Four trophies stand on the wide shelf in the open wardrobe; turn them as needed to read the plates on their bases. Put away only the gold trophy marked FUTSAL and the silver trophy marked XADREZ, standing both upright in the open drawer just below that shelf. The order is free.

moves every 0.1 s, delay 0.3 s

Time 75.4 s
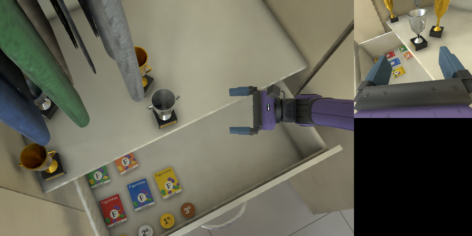C571 R534713331401515505504494600094e597616277

hold
R501499498500500500500
hold
R498500501500499500500
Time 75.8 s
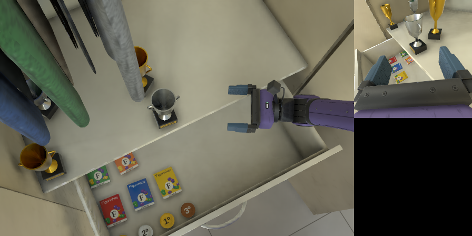C571 R533713333401510507507500600094e598619278

R491502506500495500500
R482505512500492501500
R474508519500492501500
R468509523500492501500
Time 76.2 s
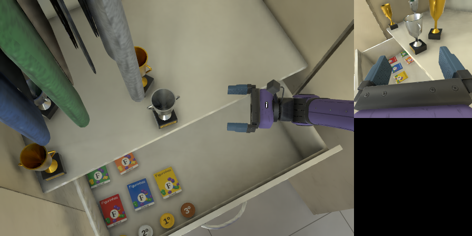C571 R532713333401510506506500600094e598619278

R464510526500493501500
R463511527500495500500
R463511528501497500500
R463511528501498500500e473528517
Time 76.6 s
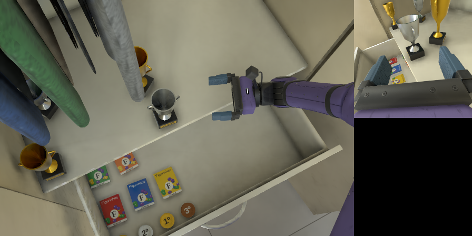C571 R520717343401509493493500600094e588627287

R463510527500498500500
R464509523500498501500
R465508518
R470506513500500500500
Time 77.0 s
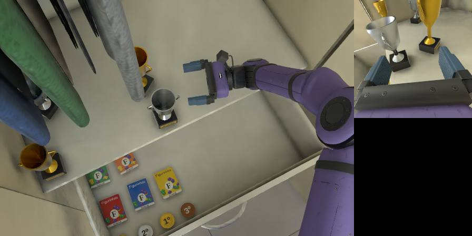C571 R504723356401509487487500599094e575639296

R476504507500500500500
R484502503
R493500500
R499498499
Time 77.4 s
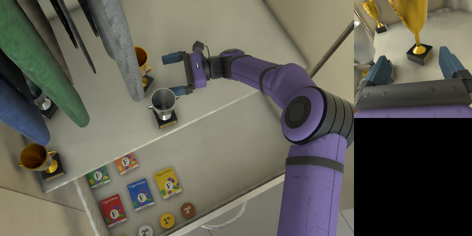C571 R490726363402509485485500599094e563648301

hold
hold
hold
hold
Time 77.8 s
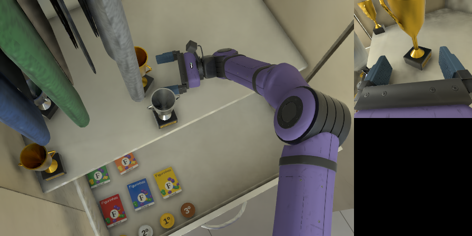C571 R486727364402508485485500599094e560650302

R501497498
hold
hold
R501499499
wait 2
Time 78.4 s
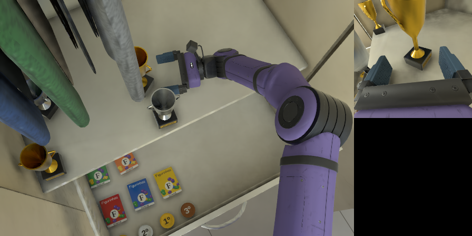C571 R486727364401508485485500599094e561649302

R495499498
R487500498
R480502498
R476502498500500500464
R473501497
R473501497
